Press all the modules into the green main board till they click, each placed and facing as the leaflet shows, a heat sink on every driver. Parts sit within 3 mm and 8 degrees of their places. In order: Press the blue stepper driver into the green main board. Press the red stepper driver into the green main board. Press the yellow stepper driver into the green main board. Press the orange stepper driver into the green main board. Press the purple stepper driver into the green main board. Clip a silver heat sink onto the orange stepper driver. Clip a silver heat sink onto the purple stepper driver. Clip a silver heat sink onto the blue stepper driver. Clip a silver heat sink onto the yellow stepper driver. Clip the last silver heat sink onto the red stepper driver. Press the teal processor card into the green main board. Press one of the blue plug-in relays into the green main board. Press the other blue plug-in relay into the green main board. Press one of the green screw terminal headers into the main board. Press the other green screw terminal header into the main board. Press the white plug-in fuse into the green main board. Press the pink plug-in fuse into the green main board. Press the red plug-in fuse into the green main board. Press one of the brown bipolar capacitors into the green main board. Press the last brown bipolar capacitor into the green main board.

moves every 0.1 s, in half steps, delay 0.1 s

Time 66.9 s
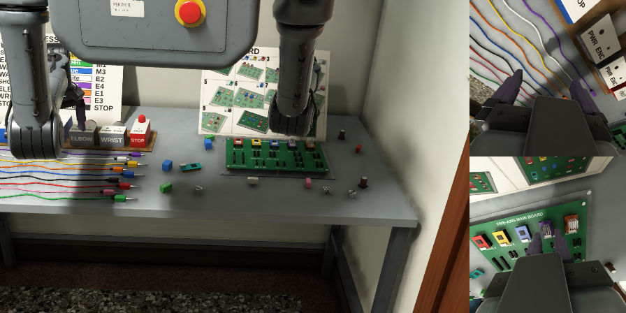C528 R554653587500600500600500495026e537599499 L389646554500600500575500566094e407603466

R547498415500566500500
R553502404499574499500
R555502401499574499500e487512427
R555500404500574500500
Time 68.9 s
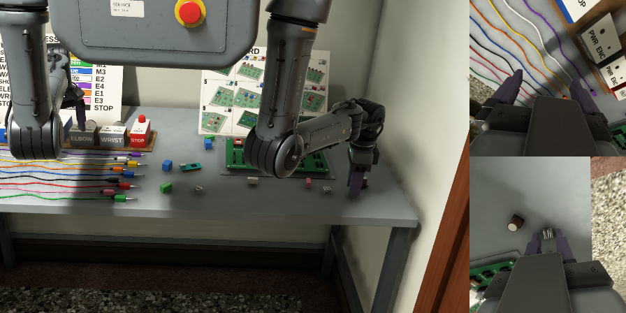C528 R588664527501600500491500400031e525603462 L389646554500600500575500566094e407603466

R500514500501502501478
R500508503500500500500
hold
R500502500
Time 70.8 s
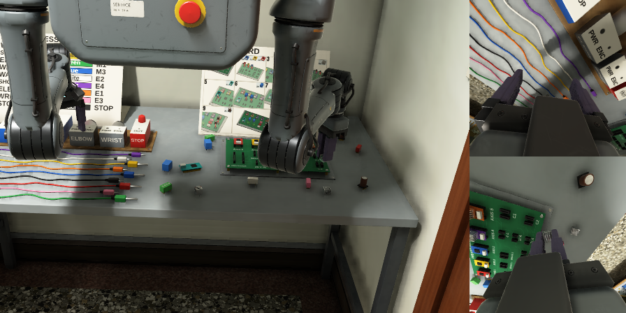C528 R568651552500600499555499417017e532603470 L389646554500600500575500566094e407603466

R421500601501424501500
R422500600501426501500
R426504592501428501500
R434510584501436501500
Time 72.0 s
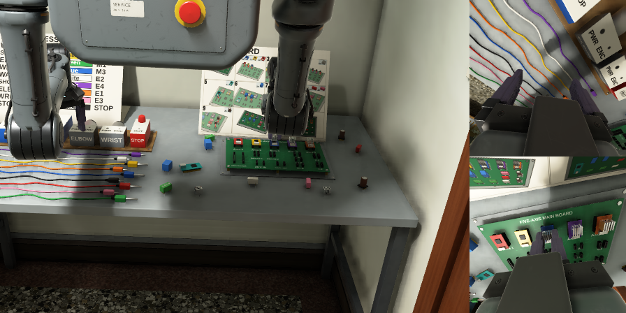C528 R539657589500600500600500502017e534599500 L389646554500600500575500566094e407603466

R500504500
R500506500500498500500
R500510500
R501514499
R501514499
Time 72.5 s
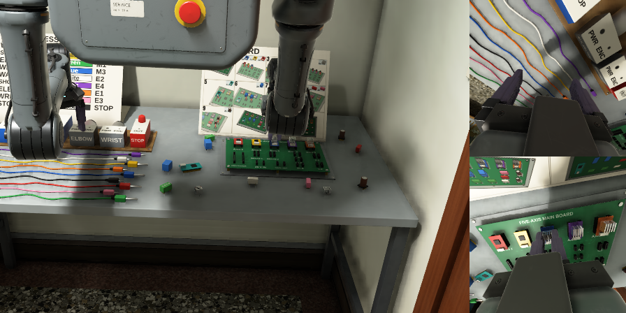C528 R539658589500600500600500503017e535599500 L389646554500600500575500566094e407603466

R500516497
R498518496
R500514497
R500506497
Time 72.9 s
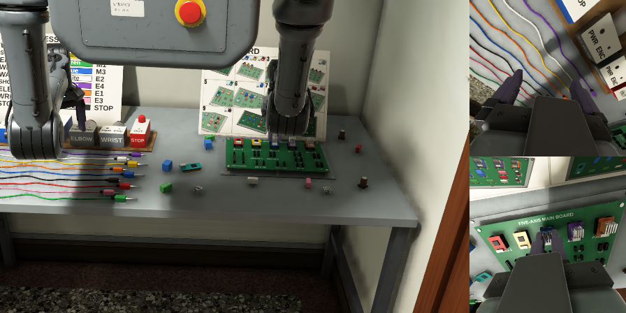C528 R539659589500600500600500503017e535598500 L389646554500600500575500566094e407603466

R500498500
R500496500
hold
hold
R500496500500500500510
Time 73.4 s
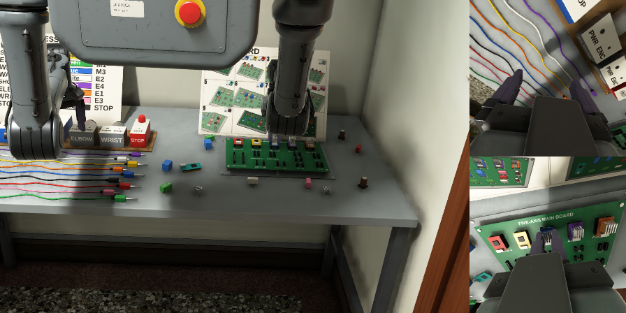C528 R539659589500600500600500503017e535599500 L389646554500600500575500566094e407603466

R500498500500500500509
hold
hold
hold
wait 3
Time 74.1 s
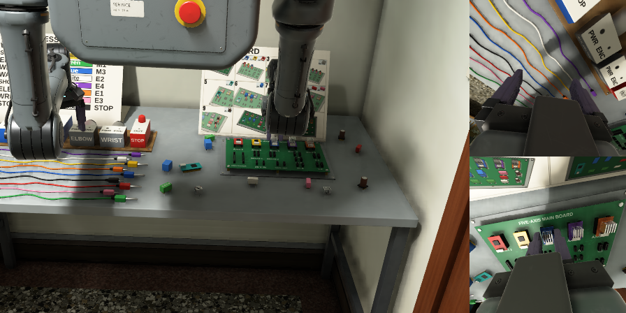C528 R539658589500600500600500503026e535599500 L389646554500600500575500566094e407603466

R500482500
R501466496500504500500
R511470480500516500500
R524484457500530500505
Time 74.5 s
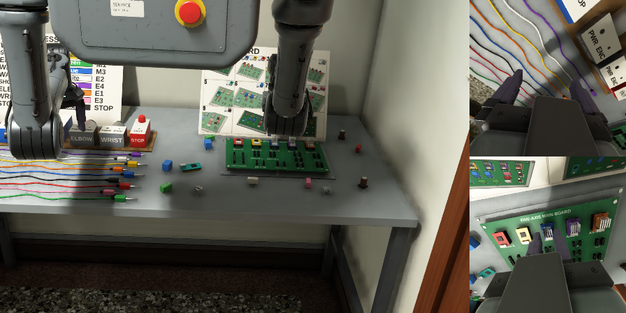C528 R539654589500600500600500500026e534599499 L389646554500600500575500566094e407603466

R540496425503552500500
R554502402504570498500
R561502389504578498500
R562500391504580498500
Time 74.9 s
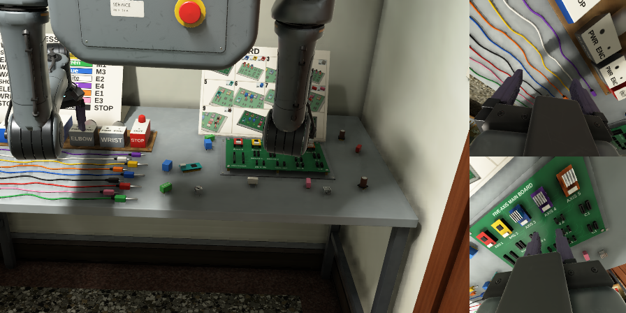C528 R549652571501600503590500457031e533603484 L389646554500600500575500566094e408603466

R562500391503580497500
R562502391501578496500
R564502389501578496500
R559506394501576496500
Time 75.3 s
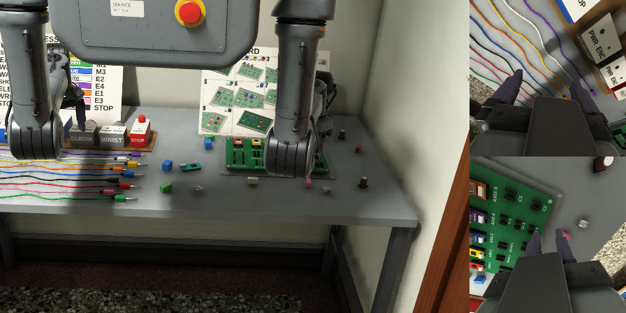C528 R563652546505600503549500413031e533603461 L389646554500600500575500566094e408603466

R545522418501560496500
R528538447500538497500
R513542474499518499500
R504536493499506499500
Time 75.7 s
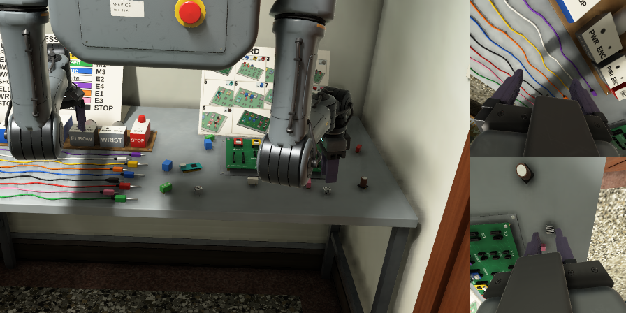C528 R572658530508600501511500401031e530600448 L389646554500600500575500566094e408603466

R501520501
hold
R500500500
hold
hold
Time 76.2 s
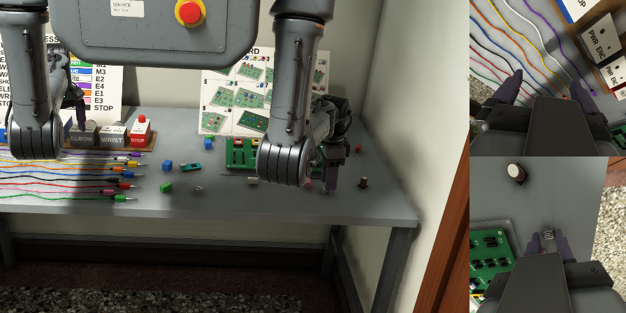C528 R572662530509600501510500401031e529600448 L389646554500600500575500566094e407603466

hold
R500510500
R500520500
R500520500
R500514500501498501478
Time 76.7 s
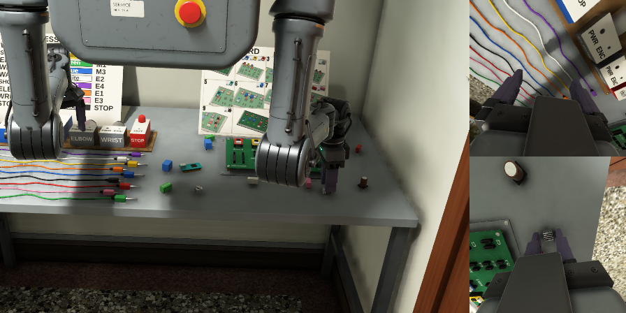C528 R572664530509600500510500401031e529600449 L389646554500600500575500566094e407603466

R500508500
R500504500500500500500
hold
hold
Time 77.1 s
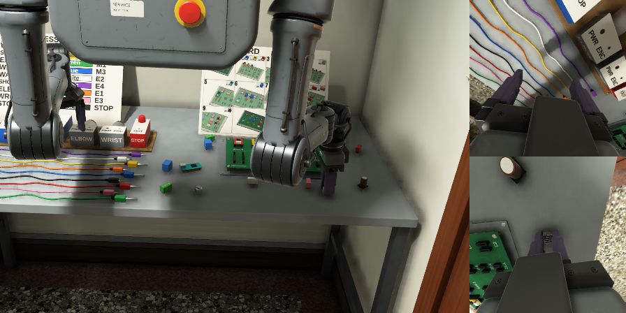C528 R572666530508600501511500401018e527600450 L389646554500600500575500566094e407603466

hold
hold
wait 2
R497490503
R493478507
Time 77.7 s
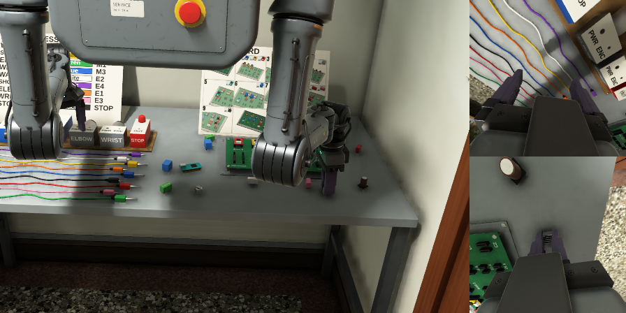C528 R572666530508600501511500401018e527600449 L389646554500600500575500566094e407603466

R484460520
R470446538500502500500
R454444561
R440452581500504500500e548508551
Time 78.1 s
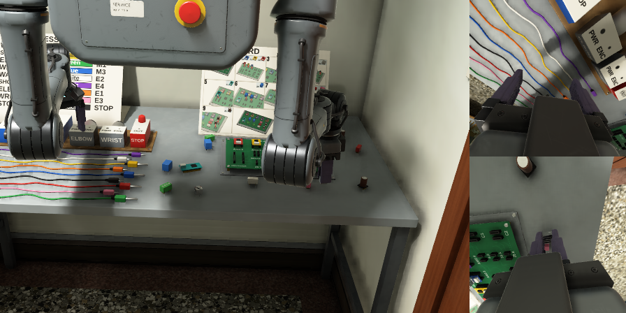C528 R568658534509600501510500401018e533600449 L389646553500600500575500566094e407603466

R430470591e537510571
R425486594500504503500e525510584
R423496595500504503500e509508592
R426498595501504501500
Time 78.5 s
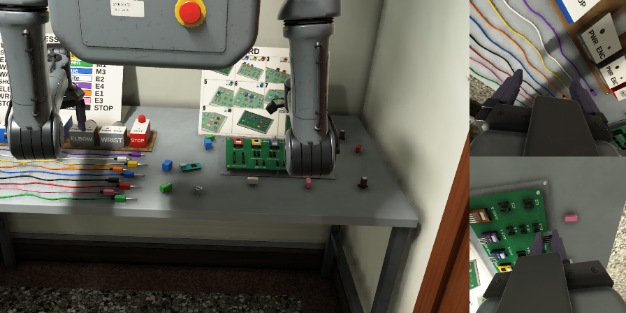C528 R553651554509600500507500400018e543602464 L389646554500600500575500566094e407603466

R426498595501504501500
R426500592501504501500
R429504587500504500500
R437510578
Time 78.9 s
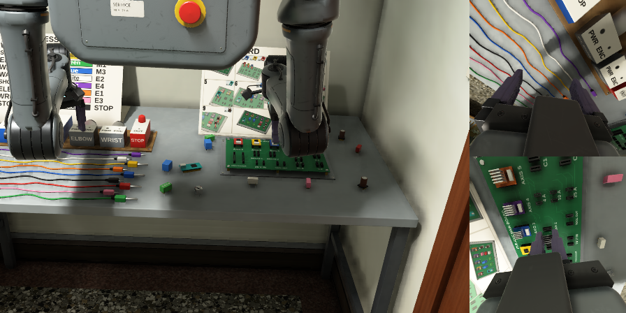C528 R537651575508600500504500400018e541602485 L389646554500600500575500566094e407603466

R454516561501502501500
R470522538
R485522516
R494518506
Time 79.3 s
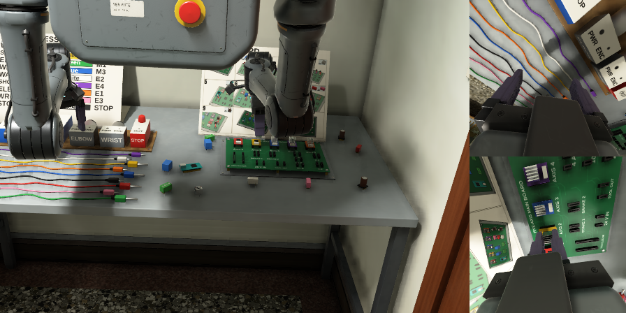C528 R526654588508600500502500400018e535599499 L389646554500600500575500566094e407603466

hold
R500502500
hold
hold
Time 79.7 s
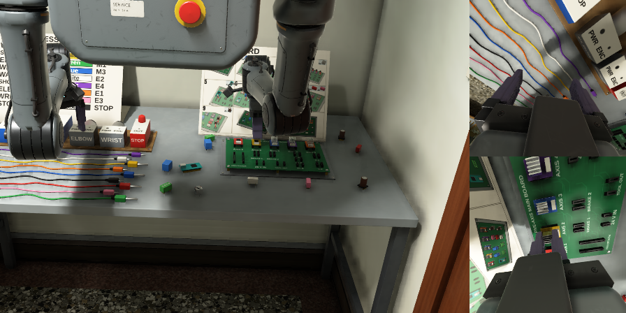C528 R525657589508600500502500400018e534598500 L389646554500600500575500566094e407603466

R500504500
R500508500
R500512500
R501514499
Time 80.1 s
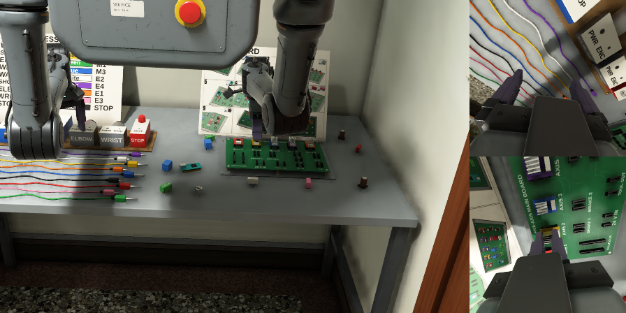C528 R525658589508600500502500400018e534598500 L389646554500600500575500566094e407603466

R501514499
R500518497
hold
hold
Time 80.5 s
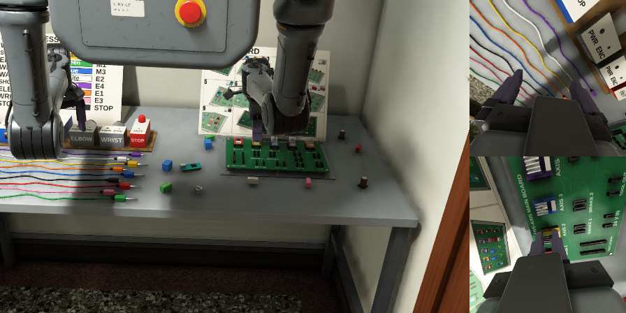C528 R525659589508600500502500400018e533598500 L389646554500600500575500566094e407603466

R500506497
R501498499
R500496500
hold
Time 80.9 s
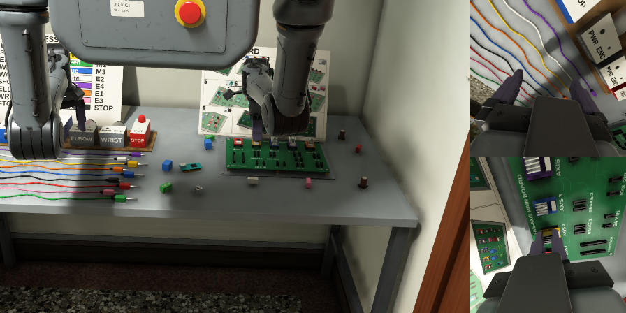C528 R525659589508600500502500400018e534599500 L389646554500600500575500566094e407603466

hold
R500498500500500500510
R500498500500500500509
hold
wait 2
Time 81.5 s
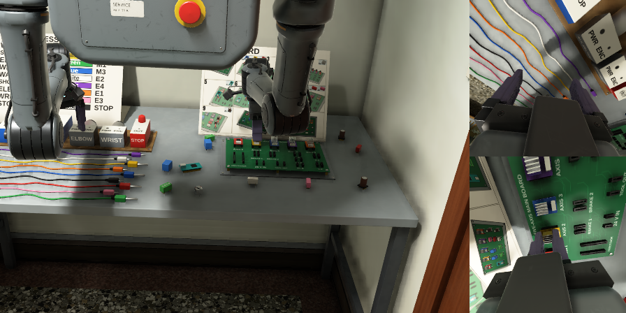C528 R525658589508600500502500400027e534598500 L389646554500600500575500566094e407603466

hold
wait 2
R500482500
R498466496
R490472482500498500500
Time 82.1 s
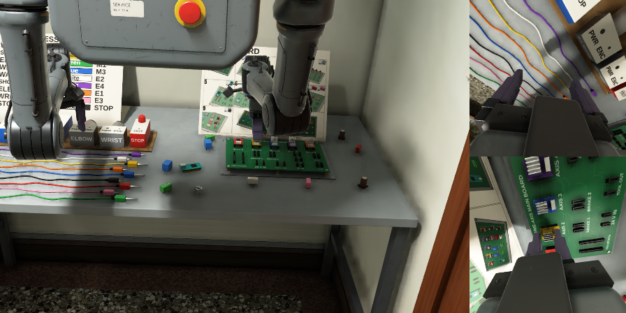C528 R525655589508600500502500400027e534598500 L389646554500600500575500566094e407603466

R475486460499494501504
R459494430500490503500
R444500408500488503500
R439502398499488504500
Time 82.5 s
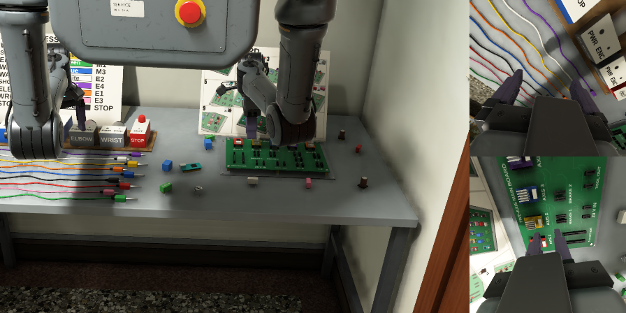C528 R518652578507600501508501400028e536601492 L389646554500600500575500566094e407603466

R438502397499486504500
R438500397499486504500
R439500398497486503500
R438502397497486503500
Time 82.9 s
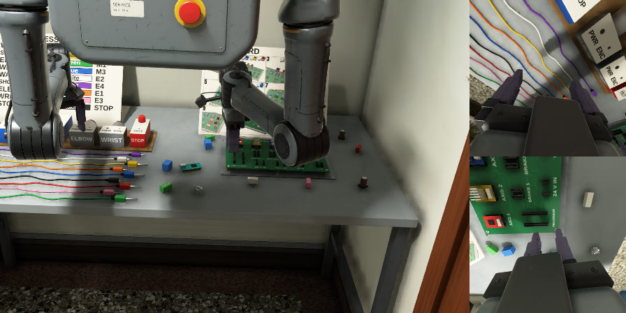C528 R504652555504600501518501402031e540603475 L389646554500600500575500566094e408603466

R439502398499486504500
R439502398499486504500
R441506403499488504500
R456524425497490503500
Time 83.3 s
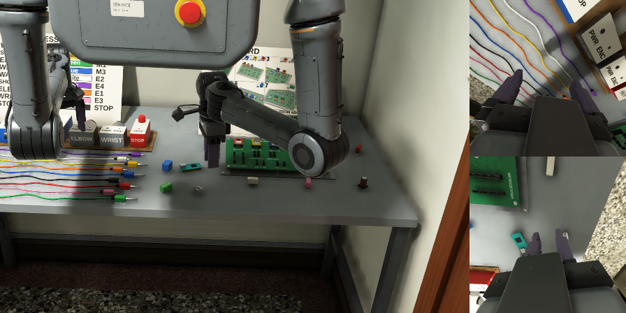C528 R491653532501600501529500404031e547602464 L389646554500600500575500566094e407603466

R469540451499492501500
R484542476
R496536493499500501500
R500520500
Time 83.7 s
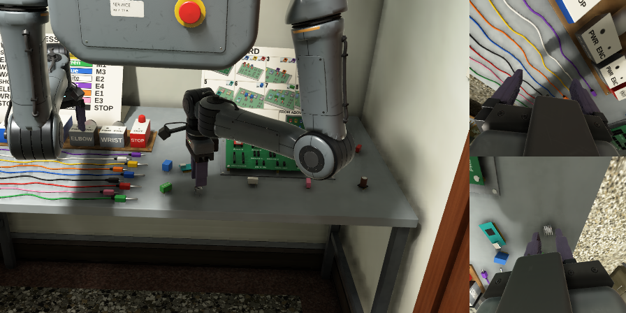C528 R485661522501600500533500406031e549601461 L389646554500600500575500566094e407603466

R500506500
hold
hold
R500510500
R500520500500502500500
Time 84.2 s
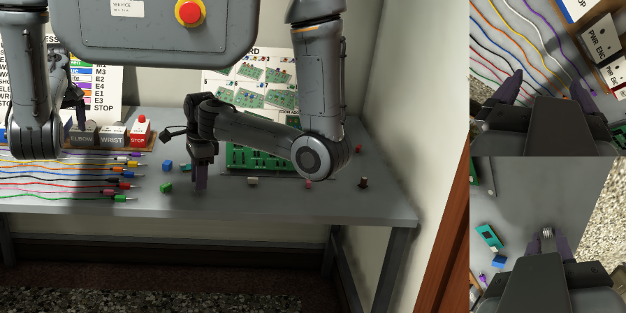C528 R485662522500600500533500406031e548601459 L389646554500600500575500566094e407603466

R500520500
R501514501500500500479
R501508501
R500506500
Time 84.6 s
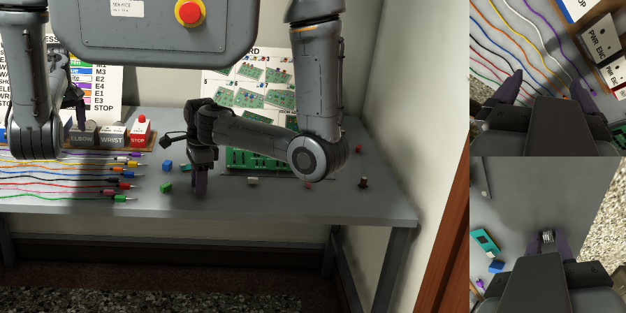C528 R485666522500600500532500405031e546601458 L389646554500600500575500566094e407603466

hold
hold
hold
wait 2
R500488503
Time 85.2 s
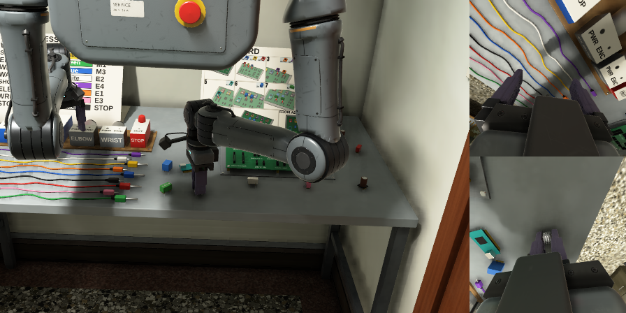C528 R485667522500600500532500405017e546601458 L389646554500600500575500566094e407603466

R503476508500496500500
R511460524500486500500
R517446543500476500500
R526446569500464500500
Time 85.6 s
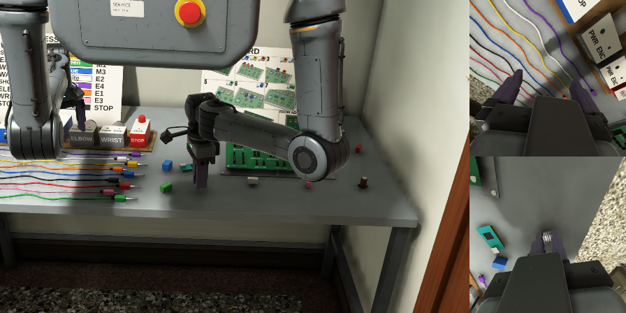C528 R486662525500600500537500407017e547601459 L389646554500600500575500566094e407603466

R533454590500454500500e455508524
R538470602500446500500e444508535
R541488605501442499500e445508550
R541496605501442499500e452504562
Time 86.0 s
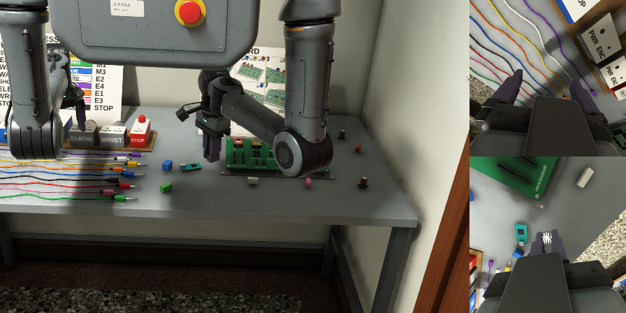C528 R493652543499600500566500425017e538603465 L389646554500600500575500566094e407603466

R542498606500442500500
R541498608500442500500
R541500605501442499500
R539504598501446499500
